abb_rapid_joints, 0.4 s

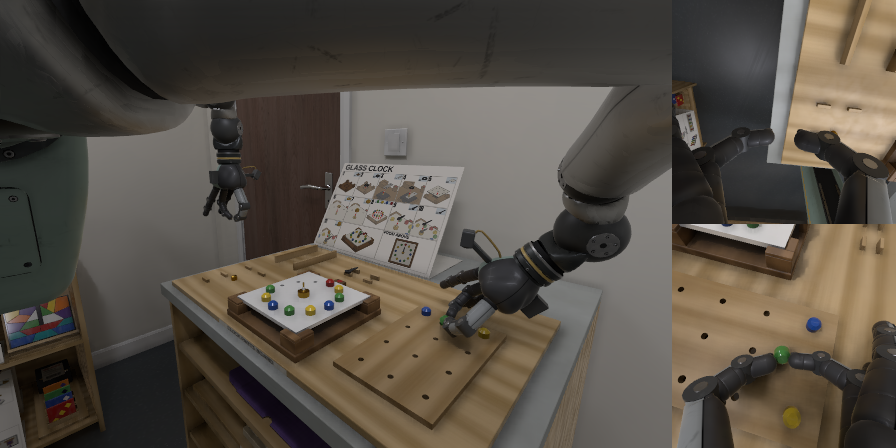R joints 96 50 -117 77 -55 51 103, 553 -247 37, -18 67 -72, 94 34 8, 11, tips 0 -16 129, 23 91 138, 0 12 131, -23 91 138. L joints 133 51 -135 113 -71 20 -122, 486 323 126, 0 -1 -100, 7 -100 0, 18, tips 0 19 129, 23 -103 129, 0 -17 130, -23 -102 129. Torso joints 706. Base. Camera 93 -452 303, 69 69 -22, 71 -71 0
T_ROB_R: MoveAbsJ [96.4,50.0,-116.7,77.2,-55.2,50.8,103.5], vmax, fine, tool0;
T_ROB_R: g_MoveTo 10.6;
T_ROB_R: Set_thumb [0.0,-16.3,129.0];
T_ROB_R: Set_index [23.0,90.8,138.4];
T_ROB_R: Set_middle [0.0,12.0,131.1];
T_ROB_R: Set_ring [-23.0,91.2,138.4];
T_ROB_L: MoveAbsJ [133.2,51.0,-135.0,112.8,-71.4,20.2,-121.5], vmax, fine, tool0;
T_ROB_L: g_MoveTo 18.0;
T_ROB_L: Set_thumb [0.0,19.1,129.0];
T_ROB_L: Set_index [23.0,-102.6,129.0];
T_ROB_L: Set_middle [0.0,-16.6,130.2];
T_ROB_L: Set_ring [-23.0,-102.3,129.3];
Set_torso [706.0];
Set_base [0.0,0.0,0.0];

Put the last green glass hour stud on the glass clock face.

T_ROB_R: MoveAbsJ [102.8,48.9,-113.3,90.3,-58.7,39.3,115.0], vmax, fine, tool0;
T_ROB_R: g_MoveTo 0.0;
T_ROB_R: Set_thumb [0.0,-14.5,128.1];
T_ROB_R: Set_index [23.0,87.1,140.4];
T_ROB_R: Set_middle [0.0,7.3,129.0];
T_ROB_R: Set_ring [-23.0,94.2,135.7];
T_ROB_L: MoveAbsJ [132.9,51.1,-135.1,112.8,-71.2,19.9,-121.5], vmax, fine, tool0;
T_ROB_L: g_MoveTo 17.9;
T_ROB_L: Set_thumb [0.0,19.0,129.0];
T_ROB_L: Set_index [23.0,-102.7,128.9];
T_ROB_L: Set_middle [0.0,-16.1,130.4];
T_ROB_L: Set_ring [-23.0,-102.9,128.7];
Set_torso [708.6];
Set_base [-0.1,0.1,0.0];
